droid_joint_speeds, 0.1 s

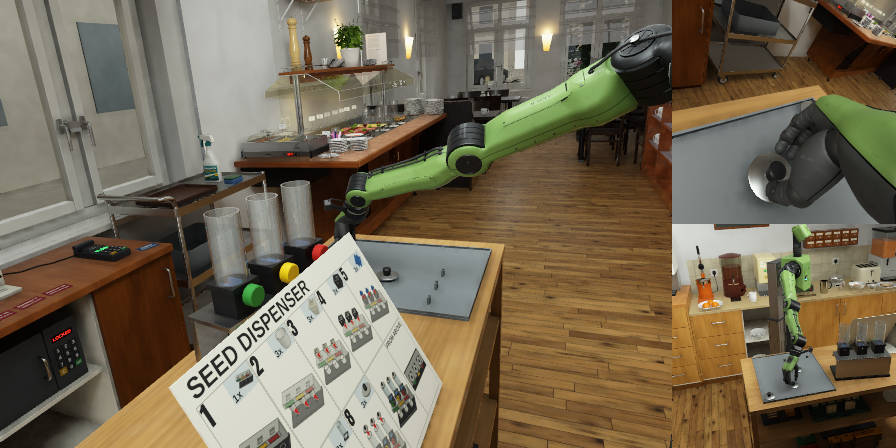R joints 44 47 16 -50 70, 448 -727 44, 11 -1 -99, -14 -99 -1, 34, tips 15 23 124, 23 71 125, 6 71 125, -10 40 66. Torso joints 822. Base. Camera 842 440 519, -29 -91 -30, -94 33 -8

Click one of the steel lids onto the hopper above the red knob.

[-0.02, -0.04, -0.21, 0.34, 0.05, 0.65, 0.000, 0.000, 0.000, 0.000, 0.000, 0.000, 0.000, 0.000, 0.000, 0.000, 0.000, 0.000, 0.031, 0.000, 0.000, 0.00]
